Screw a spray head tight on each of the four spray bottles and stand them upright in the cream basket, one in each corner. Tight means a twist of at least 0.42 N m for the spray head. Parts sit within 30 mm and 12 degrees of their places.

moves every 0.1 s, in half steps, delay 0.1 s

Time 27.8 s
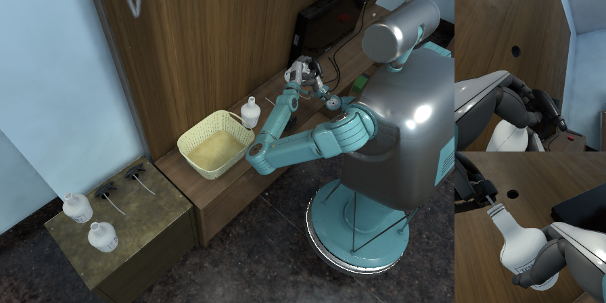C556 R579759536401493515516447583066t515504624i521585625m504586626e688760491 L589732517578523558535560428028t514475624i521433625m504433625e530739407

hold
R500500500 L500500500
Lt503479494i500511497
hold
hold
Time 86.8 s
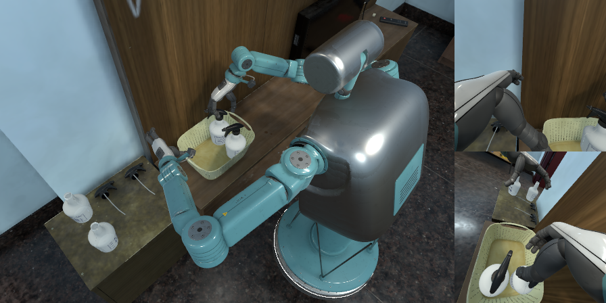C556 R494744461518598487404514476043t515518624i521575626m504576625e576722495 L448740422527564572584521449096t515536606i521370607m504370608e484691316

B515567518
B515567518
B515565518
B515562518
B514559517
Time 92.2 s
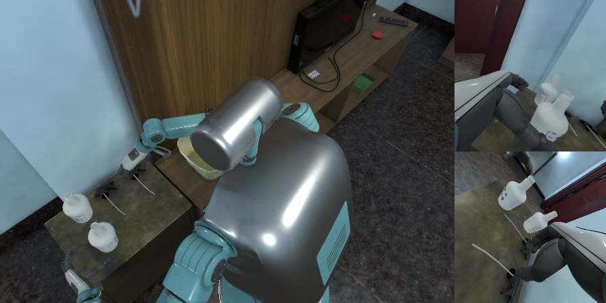C556 R411776418485597519419499442043t515518624i521575626m504576625e505732444 L384780336514533593599504484096t515524616i521388620m504387622e446726250

R484544521507492512500 L507538515508492494500t500500501i500499500m500499500e543562530
R492522509 L503514513503496497500t500499500i500499500m501500500e533542522
L501504504t500506498i500495498m500497499e527528514
Lt500502499e524520511
Le523520512
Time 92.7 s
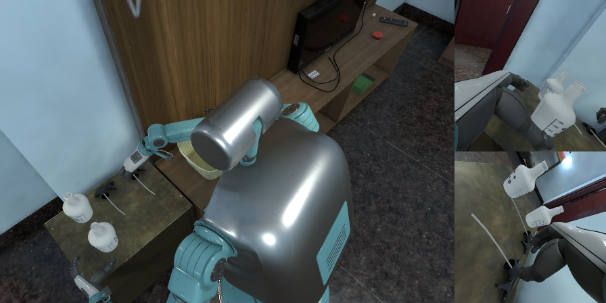C556 R407785424475594523423495437043t515518624i521575626m504576625e506735443 L386788338509526596600500491096t515517620i521389621m504388622e457741256

Li500499500e523520515
Le596598608
Le574576581
hold
hold
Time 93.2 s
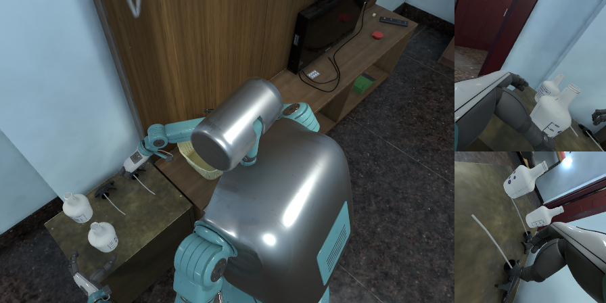C556 R407785424475594523423495437043t515518624i521575626m504576625e506735443 L386787339509524597599502490096t515519619i521387620m504387621e468752267

hold
R498516504 L502506522
R494530508500498500500 L504512543
R490538510 L504516556500498500500
R489540509 L505516560t500498502i500503502m500502502
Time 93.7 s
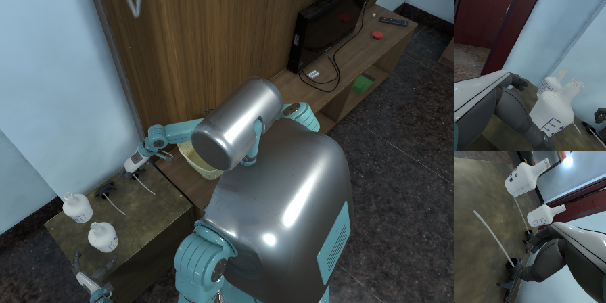C556 R407788425475594523423495436043t515518624i521575626m504576625e506735441 L386789342509526596600500491096t515519619i521387620m504387621e469755271

R490542510501500502500 L507516562t500492504i500509504m500507504
R490540510 L505516560t500488505i500513505m500512504
R490536510 L506516555t500488503i500512503m500512502
R491530508t500502500i500496500m500498500 L504512546t500490502m500510501
R494520505t500505500i500494500m500496500 L503508529i500509500m500512500
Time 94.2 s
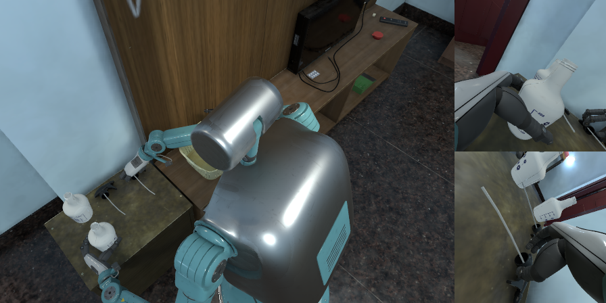C556 R404799427474594523423495436043t515518624i521575626m504576625e502735436 L387794358508526596600500492095t515508624i521400625m504398625e468758280

R497510503i500494500m500496500 L502504512t500499500i500512500m500512500
Rt500504500i500494500m500496500 Li500512500m500512500
Rt500504500i500494500m500496500 Li500497500m500511500
Rt500504500i500494499m500496500 L500500500t500490502i500501501m500499500
Rt500499500i500499499m500496500 Lt500479502i500509501m500499500
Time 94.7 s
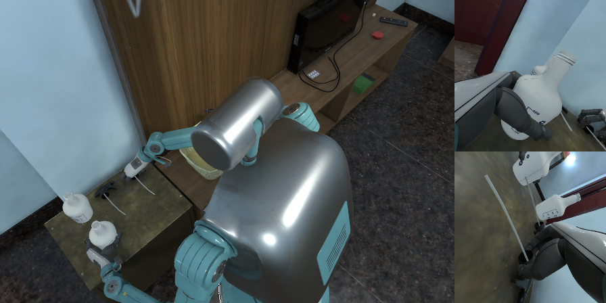C556 R403802428474594524423495436032t515522624i521567626m504571625e500735433 L388795362508526596600500492078t516506624i521411625m504414626e467759283

Rm500496501 Lt500474501i499515500m500503499
Rm500496500 Lt500480501m500507499
Rt501506499i500498499m500500499 Lt500483500i499515499m500508499
R501500502t501515497i500493498m500498498
Rt502522495i500488497m500496498 Li500513500
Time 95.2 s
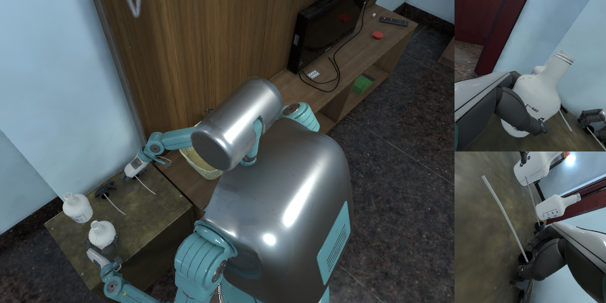C556 R403802428474594524423495436030t515521624i521566625m504567625e500735433 L388795362508526596600500492068t516496625i521412625m504413625e467759283

Rt501521495i499487497m500494498
Rm500493498
Ri499486496
R500484500 L500486500
R500460497 L500460500500502500500
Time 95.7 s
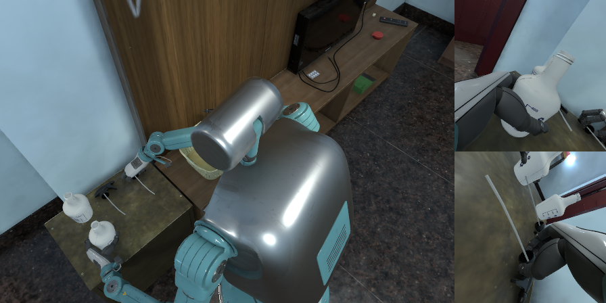C556 R403802428474594524423495436027t515524624i521566625m504567625e500735433 L388795362508526596600500492067t516495625i521414625m504414625e467759283

R504448492506500508500 L500452500498510504500e472476456
R509456482515498519500 L501464502498522510500e457474466
R514466473520496528500 L500476503496530511500
R515466465520496530500 L498480501496532511500
R515460459520496530500 L503480500496534508500
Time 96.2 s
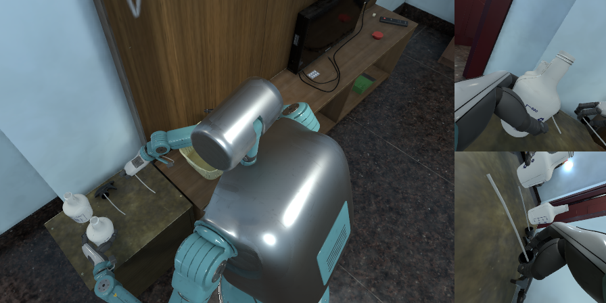C556 R404791425463587532425492434027t515524624i521566625m504567625e508738440 L388786362520529594597505478067t515495625i521414625m504414625e459754274

R517454455523496531500 L506482501495534507500
R519448451524496529500 L504482502495534507500
R521446449524494529500 L507482502495534507500
R521442447524494529500 L508482504497534505500
R521440444524496529500 L510484502495534504500
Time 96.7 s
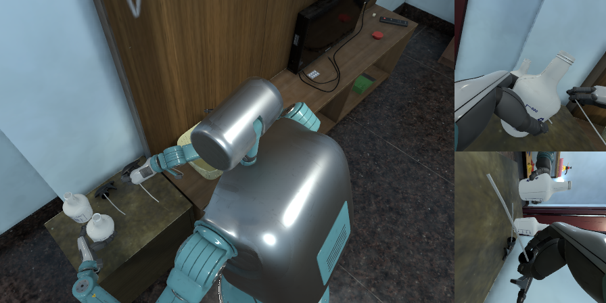C556 R409777413440566545431485429027t515524624i521566625m504567625e520749436 L391781362546535582585510449067t515495625i521414625m504414625e447748275

R523436443524496529500 L511484504495534504500
R526434443524494529500 L512486505495532504500
R526434443523494528500 L514486507497532503500
R523432443523494528500 L516486507497532503500
R524430444524494529500 L518488509496532501500
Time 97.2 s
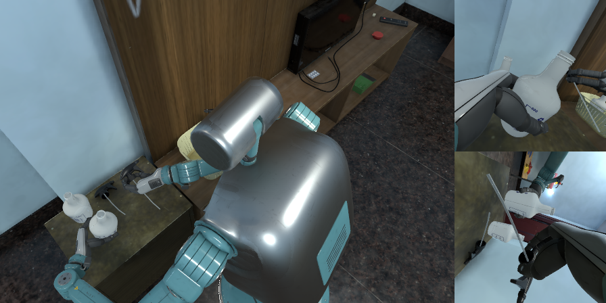C556 R415759398423537552439484422027t515524624i521566625m504567625e528756426 L395777363567539563565510425067t515495625i521414625m504414625e436743280

R524430447524494529500e509510480 L519488508496532501500
R523430450523494528500e504506483 L520490509497532500500
R523430453523492528500 L522492511498530501500
R523432455524492529500 L524492514498530501500
R520434458526492528500 L525494515497528500500
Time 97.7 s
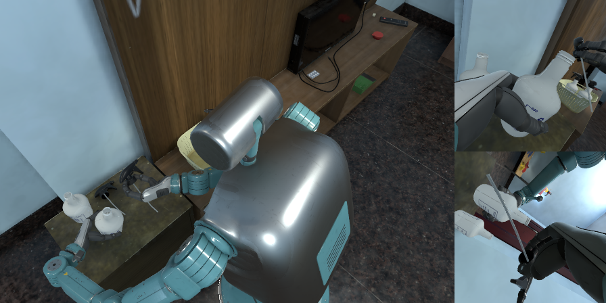C556 R421738384415504552448486416027t515524624i521566625m504567625e530759420 L401774364582541540540509409067t515495625i521414625m504414625e429739289

R518434462523492528500 L525496515499528498500
R519438466523492528500 L528498516499528498500
R517442470523492528500 L531498519500526500500
R515446475523492528500 L531500519500524500500
R512452477523492528500 L532502520500524500500
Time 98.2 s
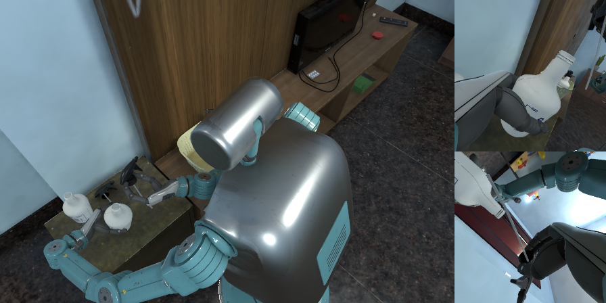C556 R426720374415471543457493410027t515524624i521566625m504567625e529759419 L408774368590541517516507401067t515495625i521414625m504414625e425737300

R512458483524490529500 L533504522499524498500
R508466488524490529500e500498510 L536508525499522498500
R506474492523490528500e504502502 L537508526500522500500
R503484495519492523500e506502501 L540512527500520500500
R503492497514494517500 L540514530500518500500
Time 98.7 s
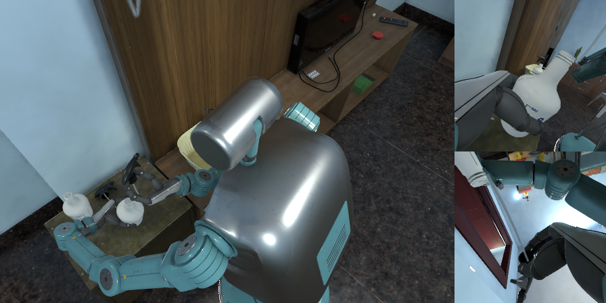C556 R429708369423441527466502406027t515524624i521566625m504567625e529758420 L418775373591540497494507400067t515495625i521414625m504414625e424736311

R502496499510498510500 L531510522500514500500
L514504511
hold
R500500500
Lt502485500
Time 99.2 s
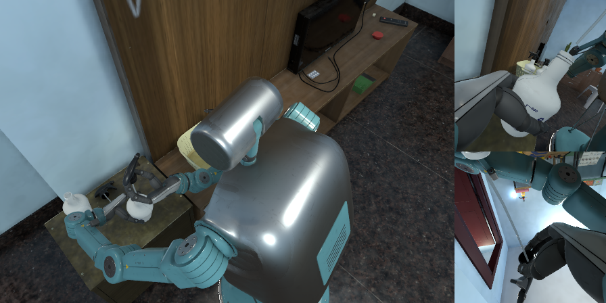C556 R430707368428434520468506406027t515524624i521566625m504567625e529758422 L424777377591540488484507402067t515495625i521414625m504414625e425736318

hold
hold
hold
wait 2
R497516503 L501500502
R495534507
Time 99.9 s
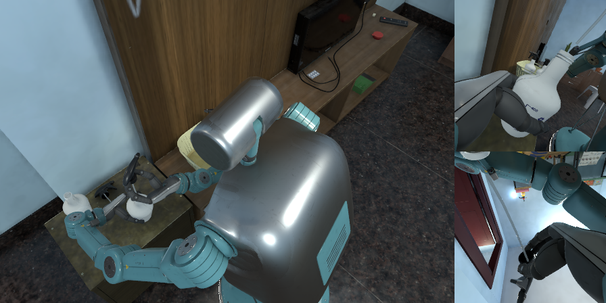C556 R430707368428434520468506406027t515524624i521566625m504567625e529758422 L424777377591540488484507401067t516495625i521414625m504414625e425736318

R495552512
R494566515500498503500 L500498500
R493580516 L500496500
R490588516500500500500
R490590513 L500496500
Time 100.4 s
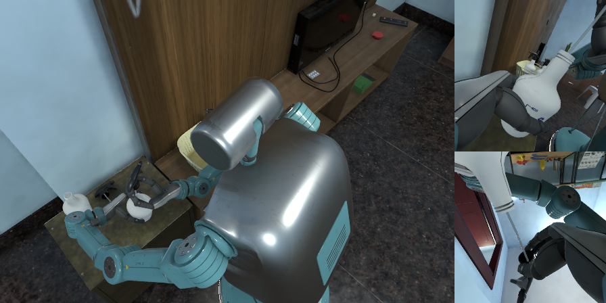C556 R428724372429433520468506405027t515524624i521566625m504567625e524752434 L424777378591540488484507401067t516495625i521414625m504414625e425737317

R490586510
R491572508 L499498498t500486500
R492554506
R495530504 L500498500
hold
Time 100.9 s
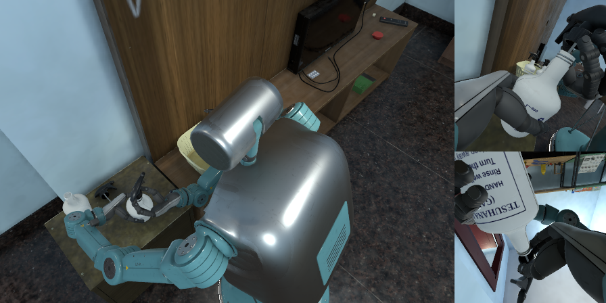C556 R426743374429433520468506405027t515524624i521566625m504567625e521750433 L424776377591540488484507401067t516495625i521414625m504414625e425737317

hold
R500500500
R500502500
R500508500
R500512500498500501500
R498516501
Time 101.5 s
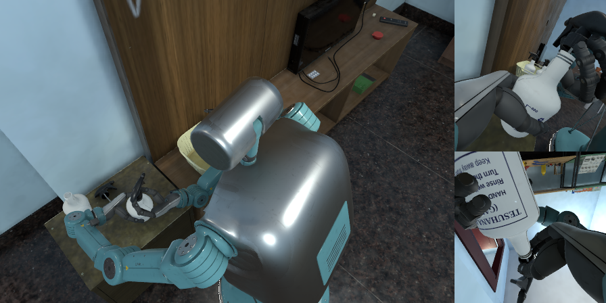C556 R426745374428433520468506405027t515524624i521566625m504567625e520751433 L424776377591540488484507401067t516495625i521414625m504414625e425737317

R498516501
R498516501
R498514501 L500500500502498499500
R498510501500508500500 L502500499503486497500
R499504498498516501500 L502500499503474497500
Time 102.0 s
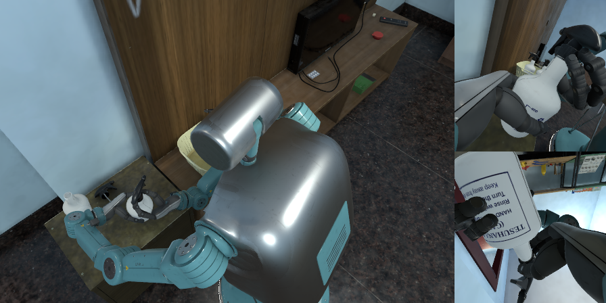C556 R425749374429433520468505405027t515524624i521566625m504567625e520751431 L424776378591540489485507401067t515496625i521414625m504414625e425737317

R497502497497520503500 L500498497505468496500
R499502498497520503500 L499498498505468496500e530532439
R499502498498522501500 L500500500505468496500
R499504498498522501500 L502500499505468496500
R497502497497520503500 L500498497506468498500
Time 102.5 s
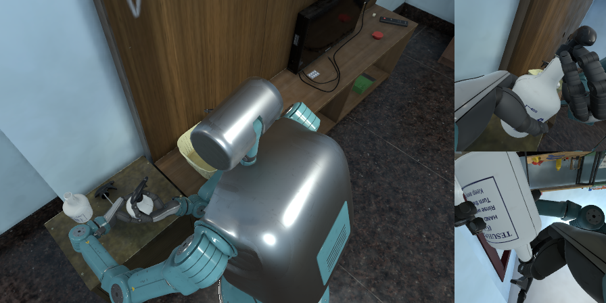C556 R425749375435432533452503412027t515524624i521565625m504567625e522755423 L424776378592537515512511401067t515496625i521414625m504414625e432744301

R499502498496520501500 L500498497506466498500
R499502498496520501500 L502500499505466496500
R499502498497520503500 L500498500505470496500
R497502500498512501500 L499498498504482499500
R500502500
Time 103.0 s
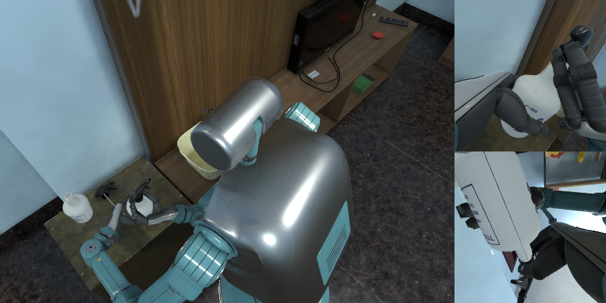C556 R425749374444432546437499422027t514524624i521565625m504567625e522757413 L424776379584534543540514410067t515495625i521414625m504414625e441749287

hold
L501500502500500500500
hold
Rt501515497i500489497m501495499 Lt502480500i500514499m501507499
R500504500t500505499i500496499m500498500 Lt503467497i500522498m501511498
R502504499t500499500i500501500m500501500 Lt503466496i500523497
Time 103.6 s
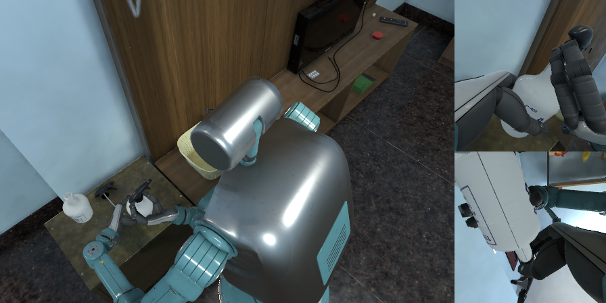C556 R425749374444432547436499423028t514524624i521565625m504567625e522757412 L424776379583533545543514411066t515495625i521415625m504414625e442750286

Ri500502500 Lt504462493i499527496m500517497
R503502497t501499500i500502500m500502500e498498504 Li499527496
R515502490496500498500t501498500i500502500m500503500e504502502 L496498501500500503500
R526502481488502495500t501495500i500507500m500506500e516508492 L491498505497502505500
R527496486478504489500t500493500i500509500m500508500 L486498511495504509500
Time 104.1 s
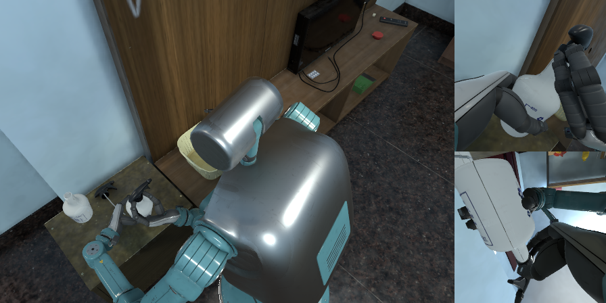C556 R427750373444434549436498424034t514521625i521569625m504570625e522758412 L423776379582534545543515411062t516493624i521417625m504416625e442750287

R519488495470504486500t500495500 L481498518495506512500
R511484504466502487500 L478498521491506515500
R506484508465502485500t501500500 L478496521493506516500
R505482512465500485500 L477496519493506516500
R503482513464500488500 L475496520493506516500
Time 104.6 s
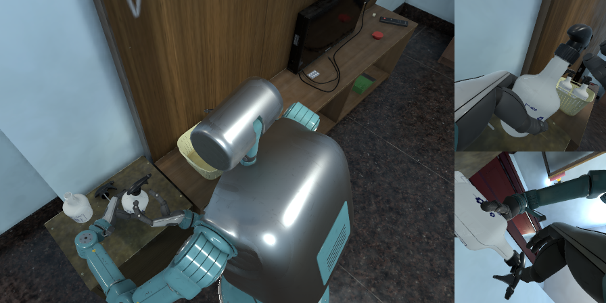C556 R431748373438459567432485428047t515515625i521578625m504577625e530761407 L418776384580547538536514408062t516493624i521417625m504416625e436747292

R503482516464498488500 L475494520491506518500
R504482517464496488500 L477494522491506518500
R504482520464496491500 L476492525491506518500
R501482523464496491500 L476492525491506518500
R500482526464494491500 L476492525491508518500
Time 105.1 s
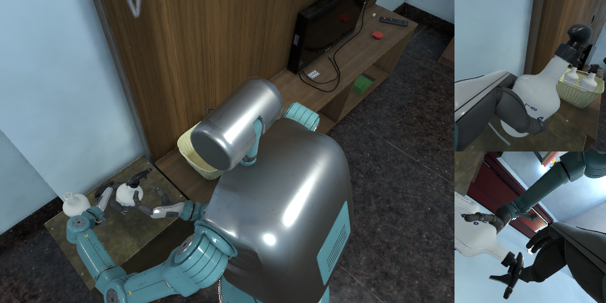C556 R431744379433490573432469434047t515516625i521578625m504578625e537762404 L411774390573562529528511405062t516493624i521417625m504416625e429742299

R500482528464492491500 L475492523493508516500
R500482531464492494500e509500514 L475490523493506516500t501463493m501514497
R499482534465490492500 L476490525491506518500
R499484540467486488500 L476488527490508519500
R497484541472482484500 L474488529491508520500
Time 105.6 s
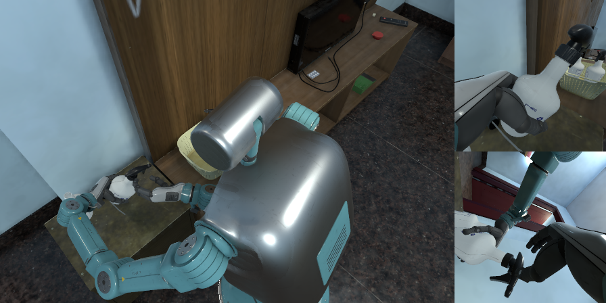C556 R431740387427520566434454441047t515516625i521578625m504578625e540763406 L404773396564575519520507402062t515493624i521417625m504416625e423735308

R499486542479478481500 L476488530491508520500
R497488541485474479500 L476488527491506518500
R497492541491470479500 L479488528493506516500
R496494539496468480500 L479488525493506516500
R495494541499466480500 L481488524493506516500
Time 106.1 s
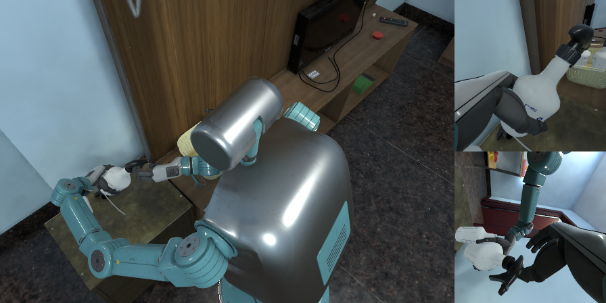C556 R430738397420542544440457432047t515516625i521578625m504578625e536758428 L397770403551585508512502401062t515493624i521417625m504416625e419727319

R495496541502464483500 L482488522491506515500
R495498541501462486500 L484490521493506514500
R493500542503462487500 L485490523495506512500
R492500540502462490500 L485490523494504515500
R492500540499464493500 L486488521493504514500
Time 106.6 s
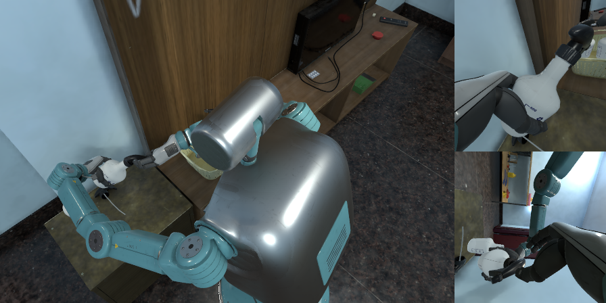C556 R428737408416552515464467413047t515516625i521578625m504578625e534730464 L392767409539592499507496400062t515493624i521417625m504416625e418718331

R492500535496472495500 L488490517495504509500
R495500525495478497500 L490492513496504508500t503463494
R495500519493482498500 L493494511498502507500
R495500522493486498500 L495494509498502507500
R494498521514478499500t500506500i500495500m500495500e445344496 L495496507498502504500
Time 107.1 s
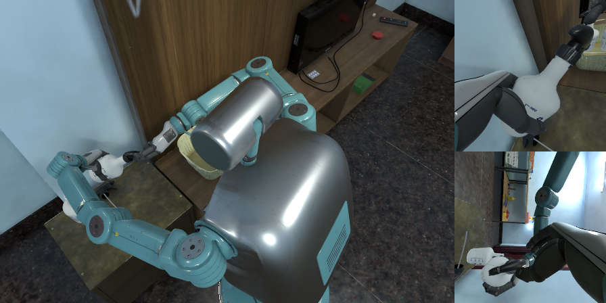C556 R426737414416554497480464409047t515516625i521578625m504578625e530704474 L389765412532595495504493400062t515493624i521417625m504416625e419714337

R497498513551460502500t500510498i500494499m500497499
R503500503578448503500t500502500i500498500m500498500
R501502502589444505500t500505499i500496499m500498499
R500502503589444505500t501516497i500489498m500494499e439380413
R501500502589446505500t500501500i500499500m500499500e451402408
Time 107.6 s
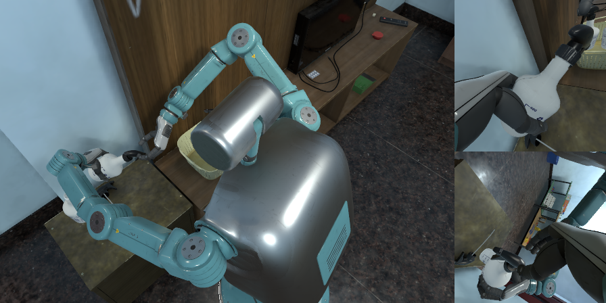C556 R426737416416553492521519404034t515524624i521571625m504573625e513663463 L389765413531595494504493400062t515493624i521417625m504416625e419712339

R500500500588446506500t500494501i500504501e457416403
R499500498588444506500m500502501e463432404
R500500500585446506500e466450409
R500500500582448505500e473460413
R500500497579450505500e476468414
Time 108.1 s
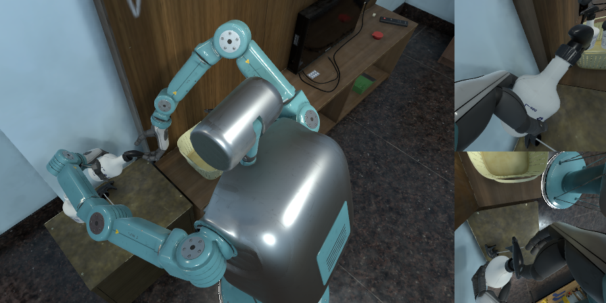C556 R426737416416554493553578466036t515522624i521572625m504573625e503643439 L389765413531595494504492400062t515493624i521417625m504416625e419713338

R499500498579450505500e475476409
R500500500580450507500e478482410
R500500500582448505500e479492414
R500502500582446505500e478504432
R498500501583446507500e476520468
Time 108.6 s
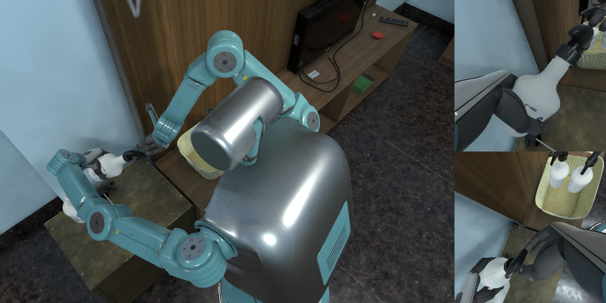C556 R426738416417555493544573552036t515521624i521572625m504573625e497637416 L389765413531595494504493400062t515493624i521417625m504416625e419712338

R497498500584444508500e471534503
R496498498586444507500e466548518
R497498497587444509500e463556525 Lt504463493m500514497
R499500498587444509500e464562529
R500500500580448507500e471560531
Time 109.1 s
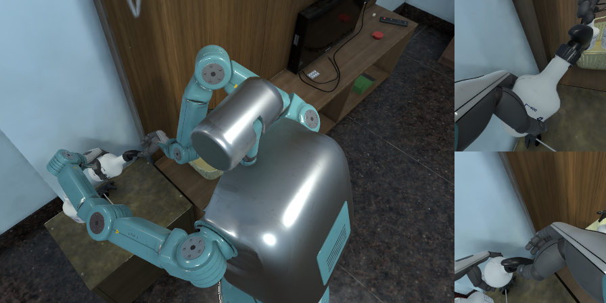C556 R426737416416554493498510599036t515521624i521572625m504573625e489646415 L389765413531595494504493400062t516493624i521417625m504416625e419713338

R501500502551468505500e484538521
R501502502520488502500 L500500500
hold
hold
hold
hold
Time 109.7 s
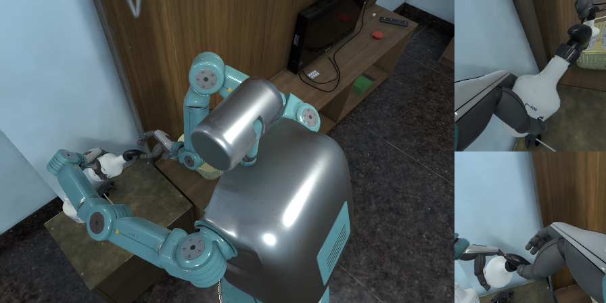C556 R426737416416554493479479595036t515521624i521572625m504573625e485654419 L389765413531595494504493400061t516493624i521417625m504417625e419712338

R484510503497500500500e498516523
R470520504494500499500t500503500i500498500m500497500e497536541
R463526502t500505500i500496500m500495500e493542539
R467522498i500496500m500495500e494538531
R480512498t500504500i500496500m500495500 Lt502463494i500525496
R494504499494502499500t500503500i500496500m500495500
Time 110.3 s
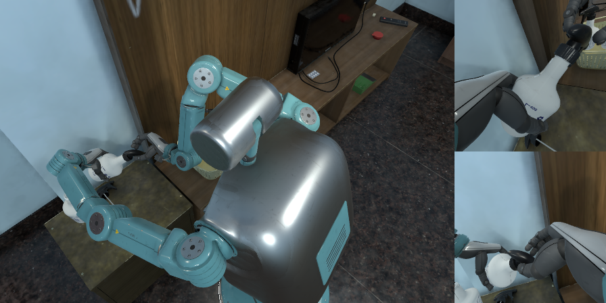C556 R419742416416554492479482596029t515525624i521569625m504568625e484662426 L389765413531595494504493400061t516493624i521417625m504417625e419713338

R499502498475516497500t500503500i500496500m500495500e512518547 L500502500506496501500
R502500499449532495500t500503500i500496500m500495500e525546588 L500500500511492501500
R500500500428546494500t500501500i500495500m500499500e534572601 L500500500517490502500
R498500501417554493500t500499500i500495500m500500499e536572585 L500500500518488500500
R498500501413556491500i500495500 L499500498518486500500
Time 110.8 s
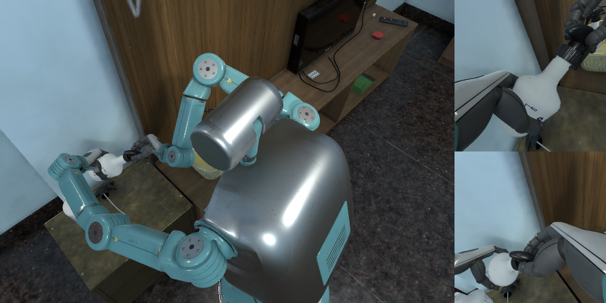C556 R418743416416554491500515599021t515528624i521563625m504564626e488672442 L389765413530596502508500400062t515493624i522417625m504416625e418717332

R500498500411556493500i500495500 L499500498520488502500
R499498498411556493500i500495500 L500500497520488502500
R499500498411556493500t502516496i500493497m500495498 L500500500520486502500
R499500498411556493500t504530490i499485493m501490497 L500500500520486502500
R499500498411556493500t506539483i498478489m501487495 L500502500520488502500
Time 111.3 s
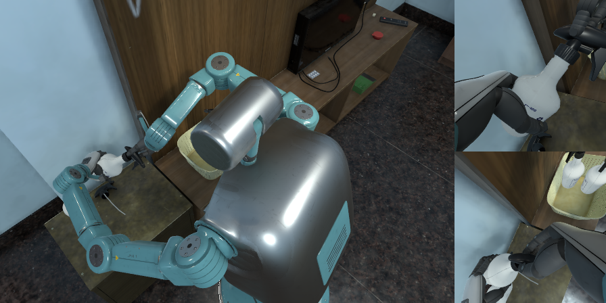C556 R418743416416554492546577544020t514526624i521557626m504564625e496685455 L389765414526594523520518404062t516493624i522417625m504416625e419726320

R500498500413556491500i498477489 L499502498520488502500
R500498500413556491500t505536484i497476488m500486494 L500502497520488502500
R500498500411556493500i497476488 L500502497520486502500
R500500500411558493500 L500502500520486502500e522534477
R500500503411558493500 L500502500520488502500
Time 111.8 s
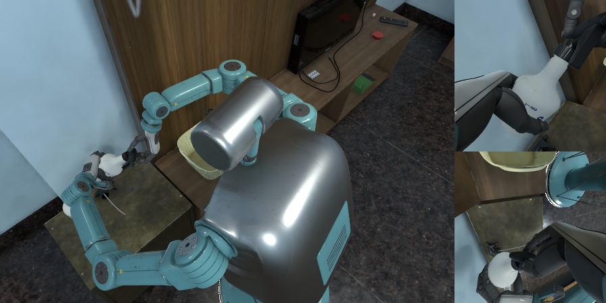C556 R418742415417555491551570450016t514530624i522558625m504564625e506699463 L388765414521588542531535412061t517493624i522417625m504417625e422733312

R500500500412556494500 L499502498521488501500
R500500500412556494500 L499502498520488502500
R500500500411556493500 L502502499520488502500
R501500502411558493500 L500502500521488504500
R502500499414558493500 L502502499521488504500t499463494
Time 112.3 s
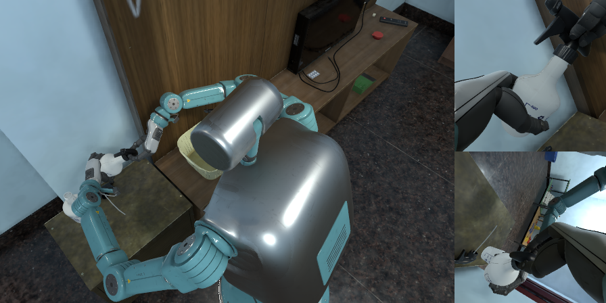C556 R417742416417555491510499401016t515530624i521558625m504563625e520718465 L388764415513579560540551424061t518493624i522417625m504417625e428741307

R502500499412558494500e551548492 L502500499520488502500
R500500497412556494500 L502500499520488502500
R502500496411556493500 L500500500521488504500
R502498496411558493500e505498503 L502500499521488504500
R502500499412558494500e502526483 L502500499520488502500
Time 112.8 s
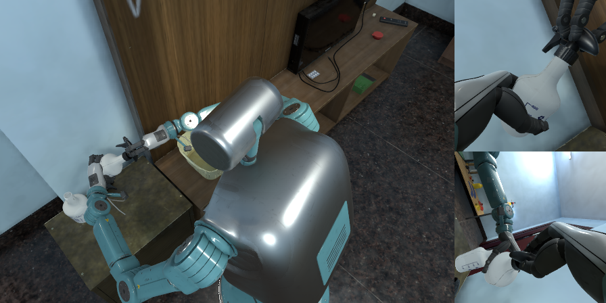C556 R417743416417555491460430441016t515530624i521558625m504563625e531726465 L388764415504567574547564440061t517493624i522417625m504417625e436748306

R502504499413558491500 L500502500520488502500
R502500499413558491500 L500500500521488504500
R502500499413558491500 L500500500521488504500
R502498496414558493500e476566424 L500500500520488502500
R502498496414558493500 L500502500520488502500
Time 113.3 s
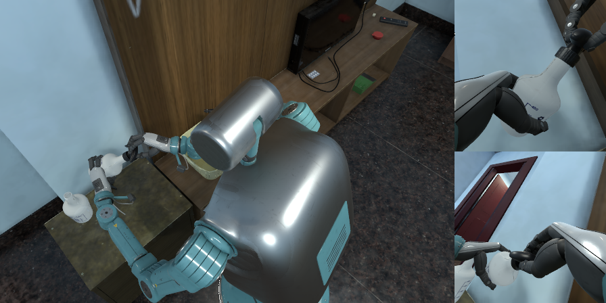C556 R417743417417555491446423534016t515530624i521558625m504563625e530739455 L387763416493552585551575458061t516493624i522417625m504417625e449756311

R502498496422552494500e466548417 L499500498518488503500
R503498497435544494500t511537483i499478489m500484493 L499500498515488503500
R503498497449534495500t516537484i499480490m500482493e468516451 L497500500513492500500
R502498496462526495500t520537484i499482491m500481492 L497500500510494500500
R500494497475516497500 Le508500509
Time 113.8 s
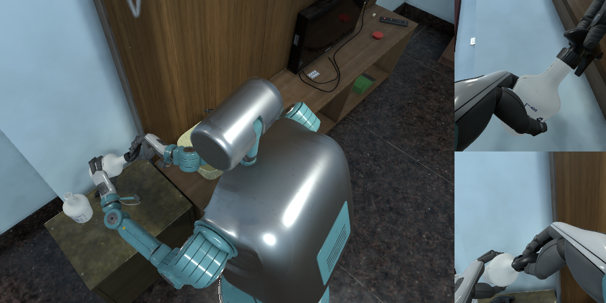C556 R417744416416554491470469590015t502530623i521553624m505567626e522749437 L388763416485540591553580474061t514493624i523418625m505417625e460759321

R502494499486510499500t523538483i498484492m499480492 L497498500506496501500
R502494499492506499500 Lt506465494i498520497m500511498e500498503
Rt523538482m498480491 Lt506468496i498518498m500509499
Lt506471496i498517498
Rt525538481m497478490 Lt505473497i498516498m500508499
